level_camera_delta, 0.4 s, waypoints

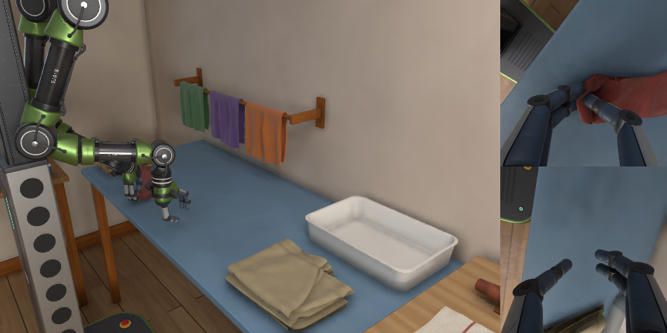R -251 689 1304, 27 85 44, 43 -52 74, 34, tips 0 -26 146, 12 25 146, -12 25 146. L -491 796 1648, 4 99 16, 27 -17 95, 0, tips 0 6 141, 12 -7 144, -12 -6 144. Base. Camera 811, -1 38 93, 100 3 0

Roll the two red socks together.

R500500500500500500501t500500500i500500500m500500500 L500492499500500500501t500482489i500516492m500515493 B500500500
